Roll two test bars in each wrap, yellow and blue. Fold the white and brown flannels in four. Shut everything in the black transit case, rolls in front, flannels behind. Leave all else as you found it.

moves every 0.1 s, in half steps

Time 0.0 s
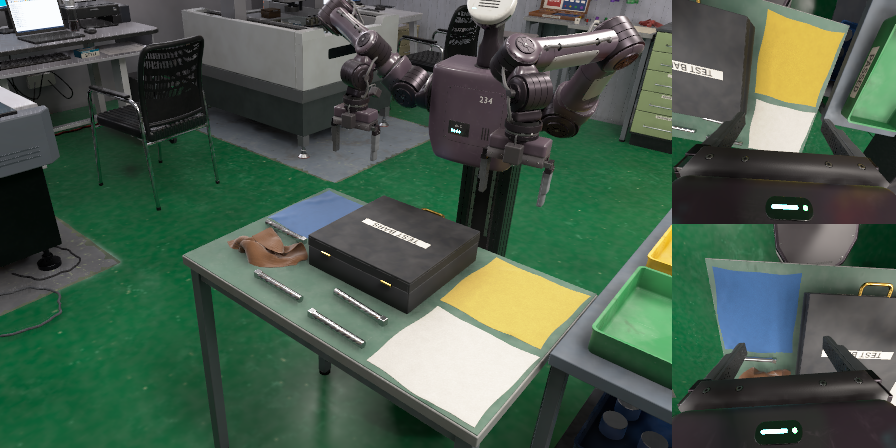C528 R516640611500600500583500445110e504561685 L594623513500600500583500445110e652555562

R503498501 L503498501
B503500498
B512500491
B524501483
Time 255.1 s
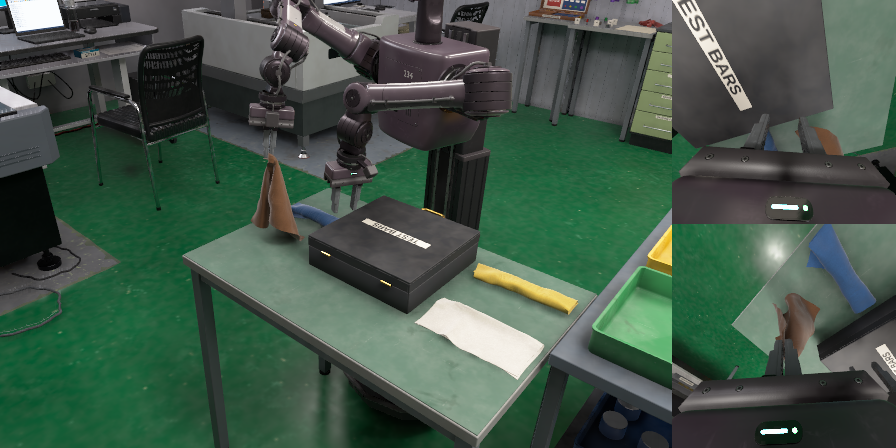C528 R460634592489599488598513516003e471554675 L509659567488599510410494456041e579572527

R513454508497494503500e514474512 L506482506516496518500
R513450508497494503500e519470513 L508480506518496517500
R513450508499494503500e526464510 L508478506518494517500
R516448510499494504500e525468511 L508478506519494519497
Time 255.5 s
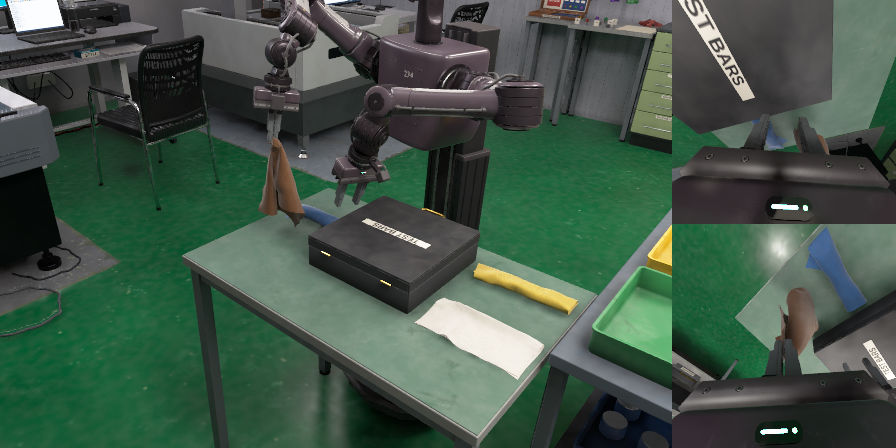C528 R462625594488598486597515520003e475547678 L511655568476595521413489452041e595577524

R516446510497494505500e519474513 L508478506519496519500
R514448510497494503500e517478513 L508478506521496519500
R514450510497494503500e523474512 L506478506521496519500
R513450508497494505500e525474511 L506478506520496517500
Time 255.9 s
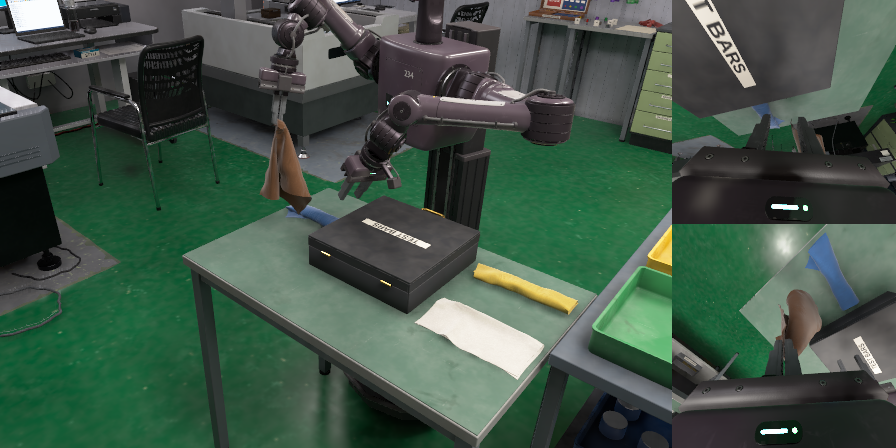C528 R466612595485597483595519524003e480541682 L512650568461585535417484447038e610584525

R513452508499494504500e528474510 L508478506518496515500
R511458509499496503500e524478509 L508482506518496515497
R511462507499496503500 L506484504515496514500
R508468506499496503500 L506486504512498511500
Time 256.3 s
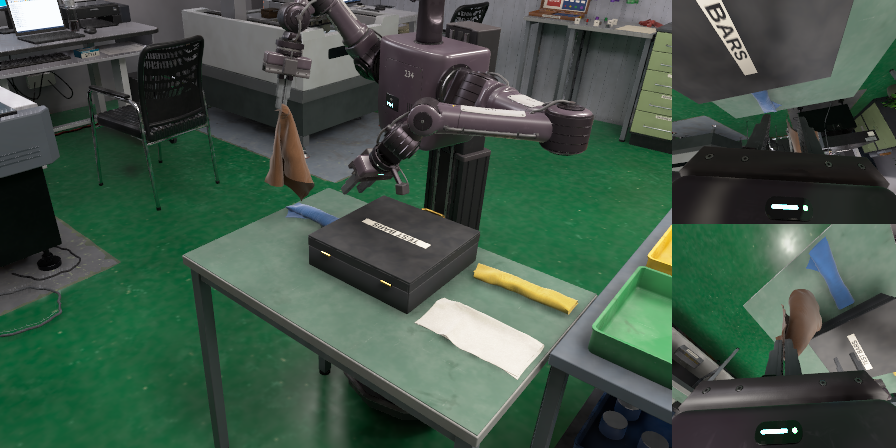C528 R469603596483597482594521528003e485536685 L514646569451575544421482442038e622591529

R506474506 L504486505509498508500
R504480505498498501500 L503490503508498506500
R504488505 L503494501
L501496502503500501500
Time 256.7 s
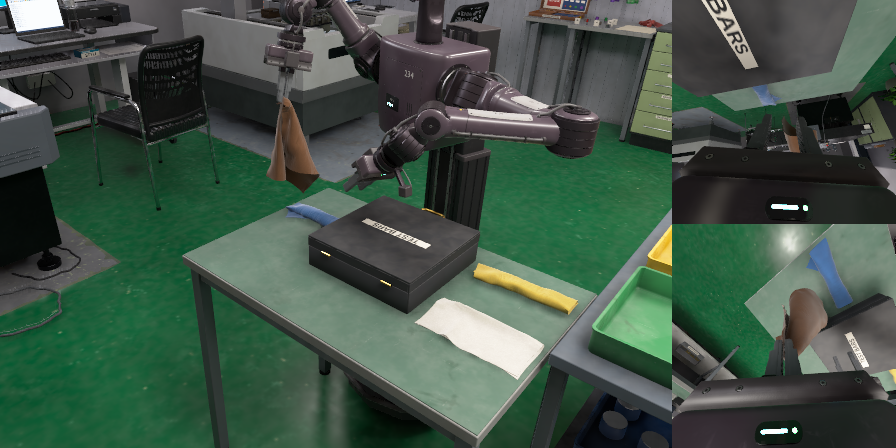C528 R469599597483597481593522528003e486534686 L514645569448571547422482441035e626593531

R501498504
L501500504
hold
hold
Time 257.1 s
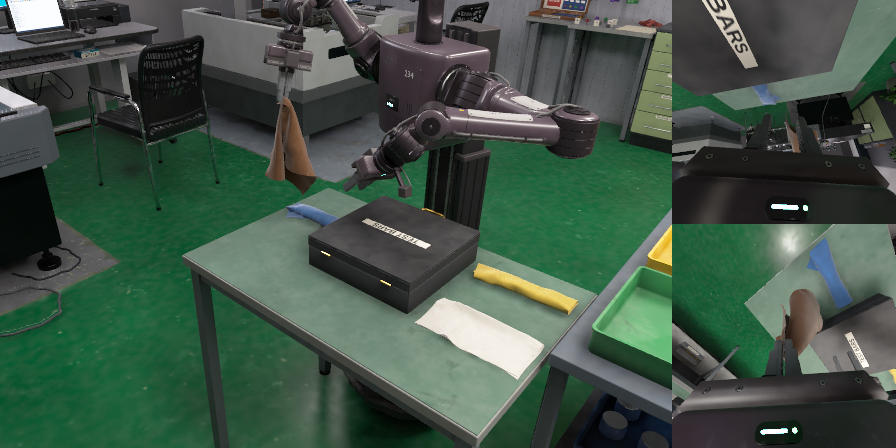C528 R469599597483597481593522528003e486534686 L514645569448571547422482440035e626593531

hold
L503498501
hold
hold
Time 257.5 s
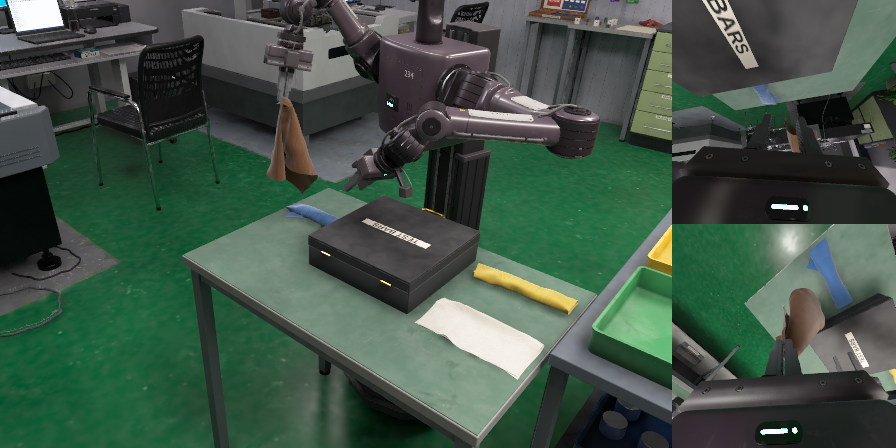C528 R469599597483597481593522528003e486534686 L515645569448571547422482440035e627593531

L501498504
hold
hold
hold
hold
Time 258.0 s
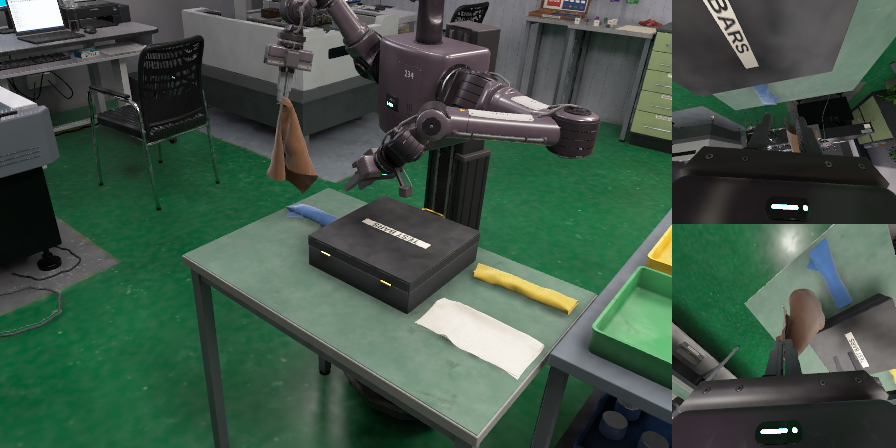C528 R469599597483597481593522528003e486534686 L515645569448571547422482440035e627593531

hold
hold
hold
R501498502
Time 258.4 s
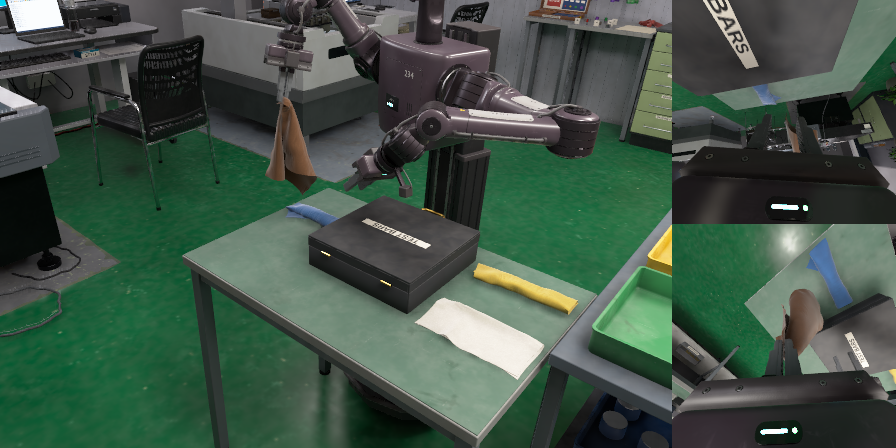C528 R469599597483597481593522528003e486534686 L515645569448571547422482440035e627593531

R501488502e503488497 L501488502e497490499
R501472504e503472497 L501472502e497472499
R501458504e501462497 L501458504e497460499
R501454504e501460496 L501452504e497458499
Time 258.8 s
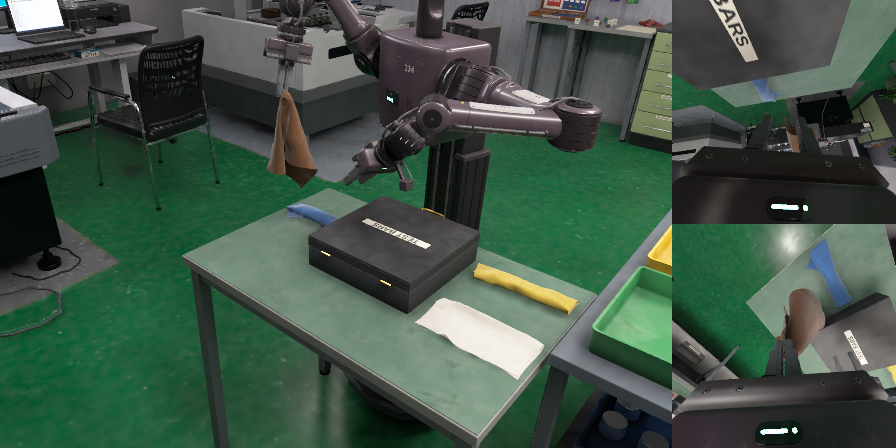C528 R469594597483597481593522528003e487529686 L515639569448571547422482440035e627589531

R501456504e501460496 L501456504e497458499
R501466504e497462497 L501468502e497460499
R501482504e495478497 L501484502e497474499
hold
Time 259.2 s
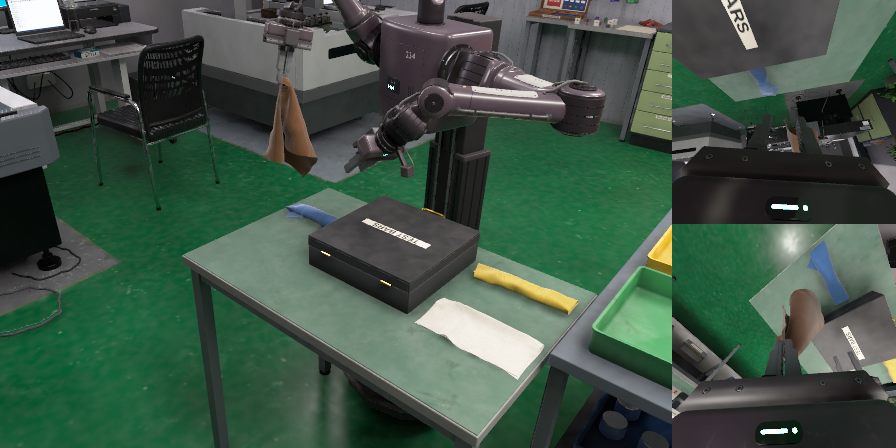C528 R469587597483597481593522529003e487521686 L515632569448571547422482440035e627581531

hold
R501498502
hold
hold
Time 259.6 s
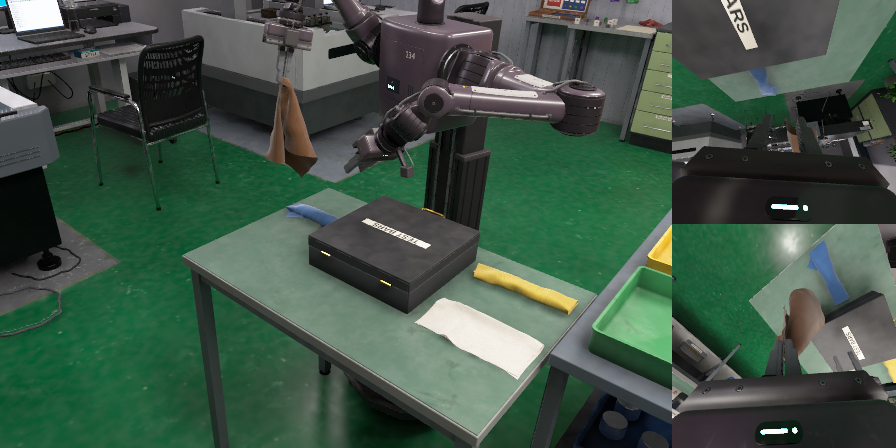C528 R469587597483597481593522528003e487522686 L515633569448571547422482440035e627581531

hold
B499502502
B492507510
B481516523
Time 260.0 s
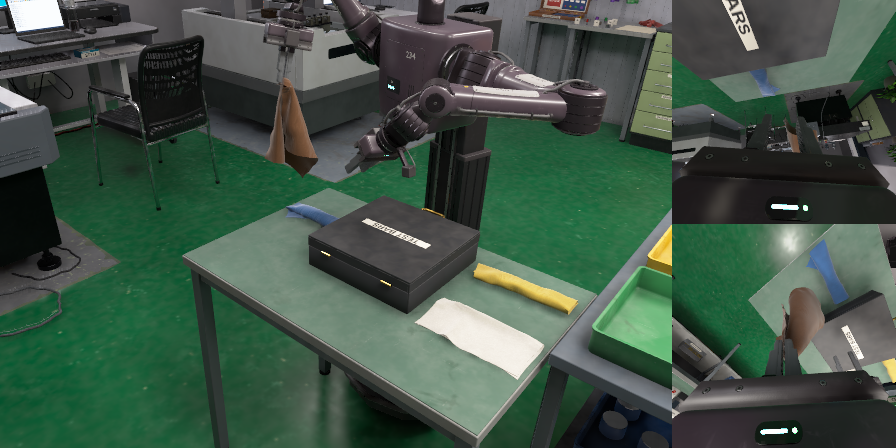C528 R470587595484597480593521529003e488522685 L516633568448571547422482440035e630581531

B469525537
B461531547
B456535552
B456535553
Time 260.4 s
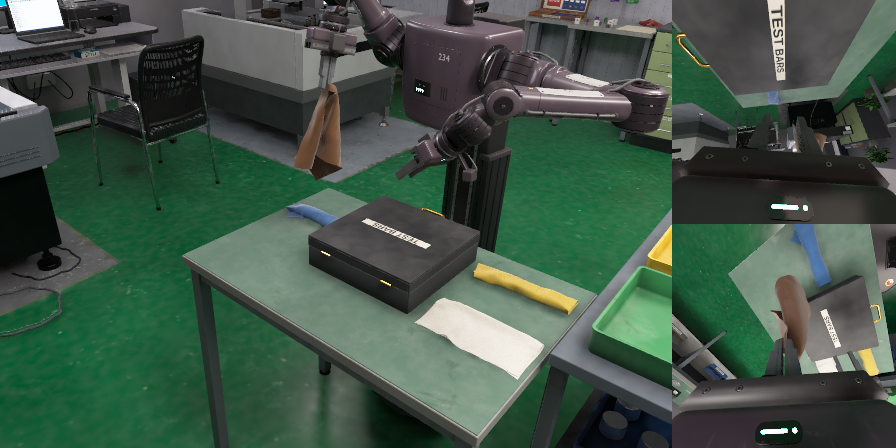C528 R496587582486597479589522540003e505521671 L544632560442571540430482431035e667581538

B459532549
B466527542
B476520530
B487510516
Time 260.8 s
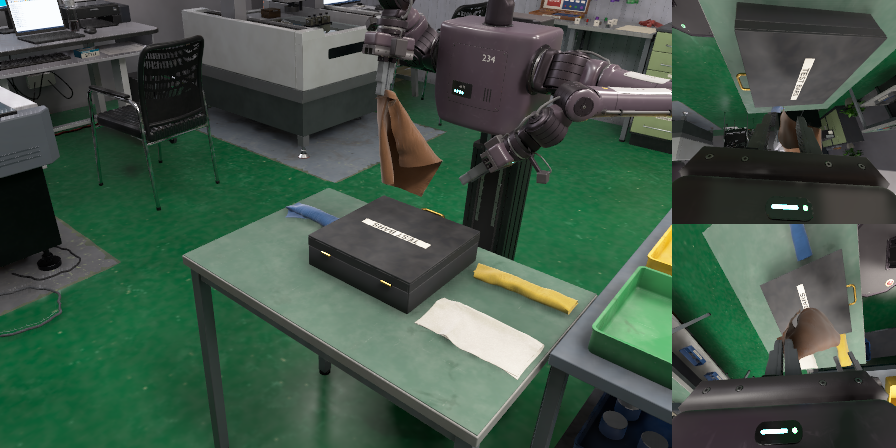C528 R532587569488597477582522553003e523522660 L583632555437571531441482421035e699581548

hold
hold
hold
hold
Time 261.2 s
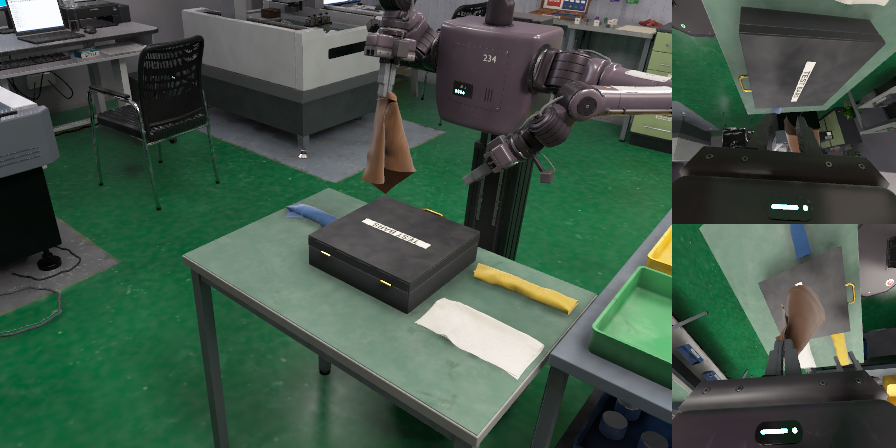C528 R530587569490597477582521553003e524522660 L582633555437571531441482421035e701581549

R514494504499498503500
hold
hold
hold
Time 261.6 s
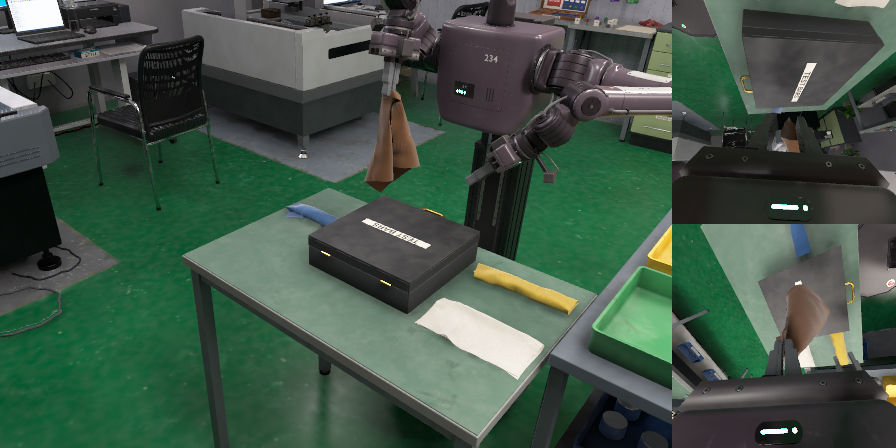C528 R533587569489596476581523554003e524521660 L584632555436571531441482421035e702581550

hold
hold
hold
hold
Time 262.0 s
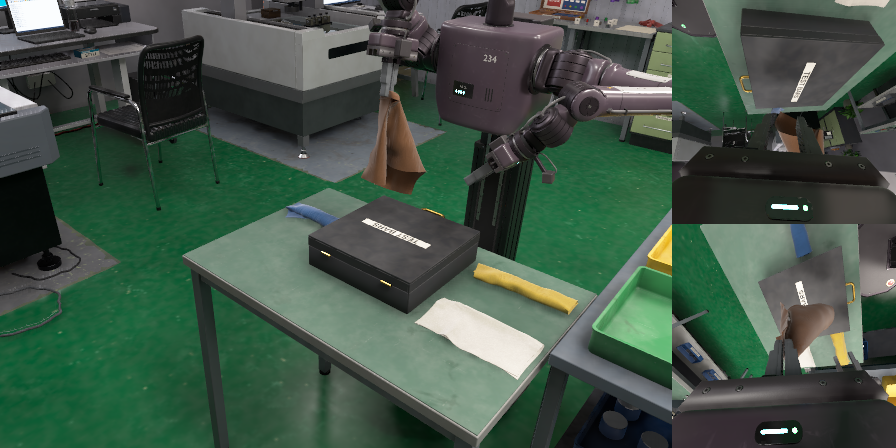C528 R532587569489597476581522554003e524522660 L583633555437571531441482421035e702581549

hold
hold
hold
hold
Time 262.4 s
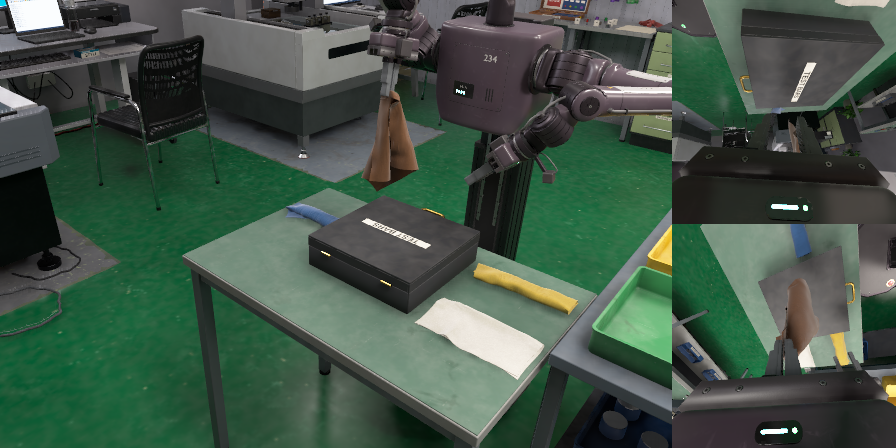C528 R532587569489597476581523554003e524522660 L583632555437571531441482421035e702581549

hold
R499498504501494502500
R497498505503486501500
R495500504503480501500
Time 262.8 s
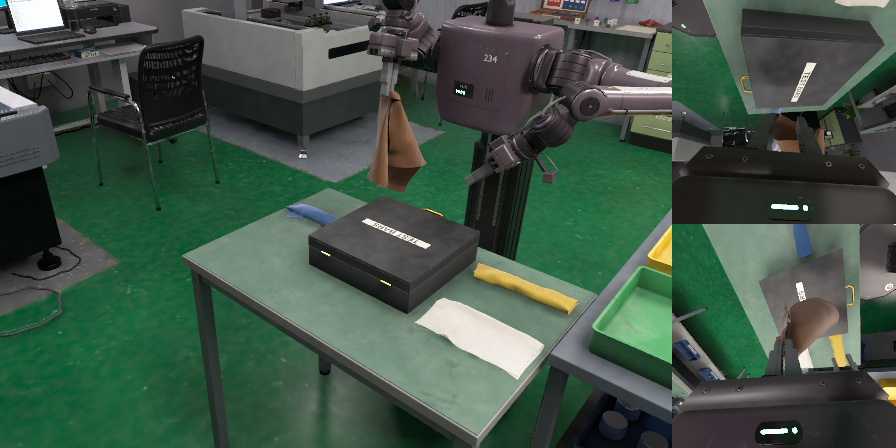C528 R532587569489597477578522558003e524521660 L583632555437571531441482421035e702581549

R493500504503478503500
R494500506505476503500
R496498506505474503500
R495498504503474503500
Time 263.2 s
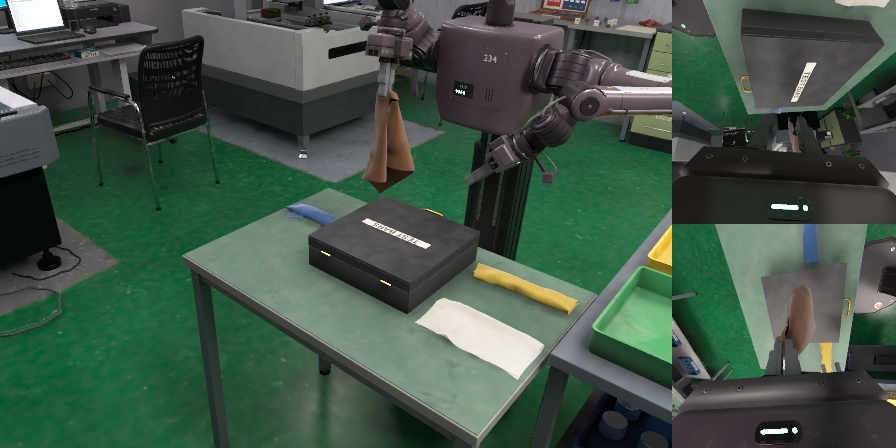C528 R531587569492597478566522572003e524521660 L583632555437571531441482421035e702581549

R493498504503474503500
R494500506503474503500
R496500506503474503500
R496498506503472503500
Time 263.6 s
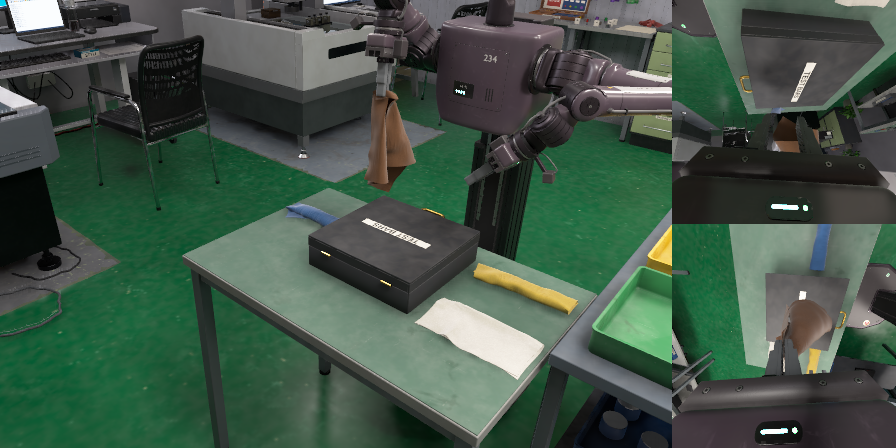C528 R530587569494598479550521584003e525521661 L583632555437571531441482421035e702581549

R493498504501472504500e509494501
R493498504501472504500
R496498506501470504500
R496500506501468504500
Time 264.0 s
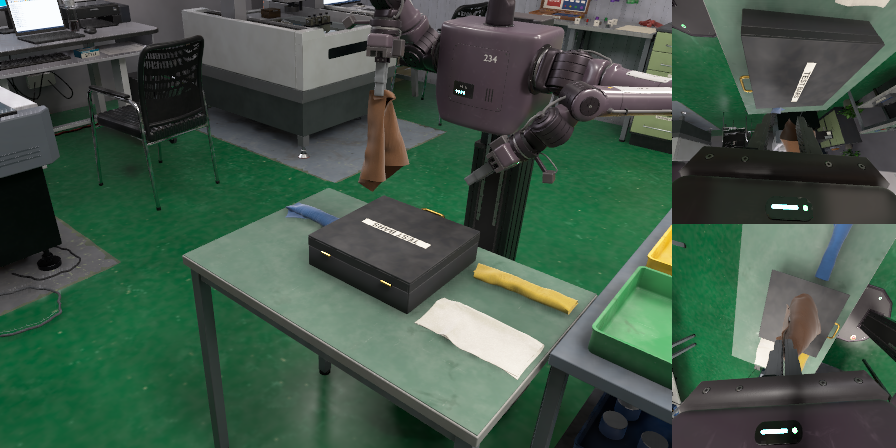C528 R528587570496598480530521593003e526520662 L583632555437571531441482421035e702581549

R494500506501468504500
R494498506501468504500
R494498506501468504500e494506494
R494498506501468504500e491506492
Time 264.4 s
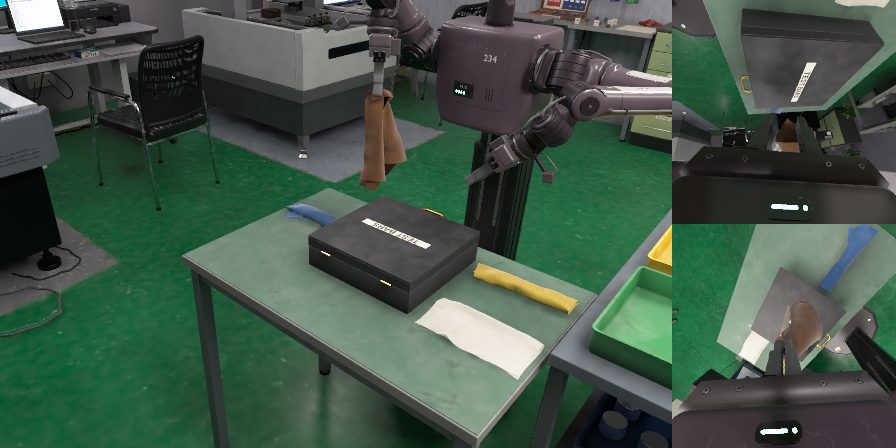C528 R527587570498598480505520598003e525520662 L583632555437571531441482421035e702581549

R495500504501466504500
R496500506501466504500
R494498506499466504500 L499498503
R494498506499464504500e491508497 L496498501
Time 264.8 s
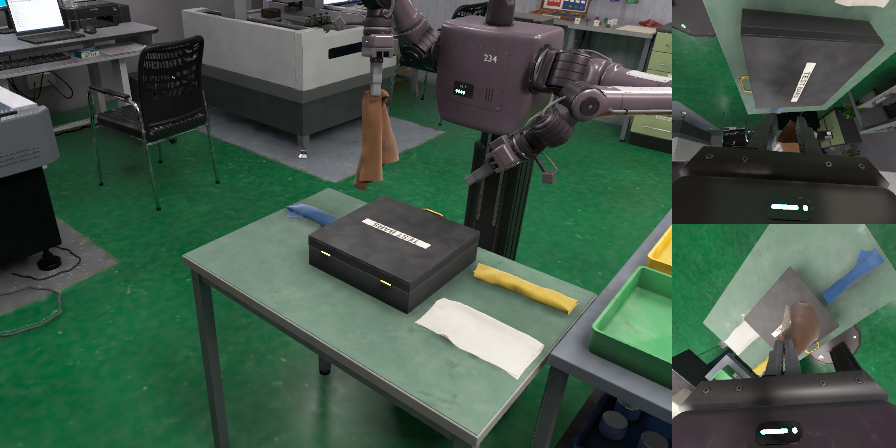C528 R526587571500598480479519596003e525520663 L583632555437571531441482421035e701581549

R494498506499464504500 L496498501503500501500
R493500504499466504500 L494498500
R494500506499464504500e497504497 L493498498503502501500
R496498506499464504500e490508495 L491498499504502501500
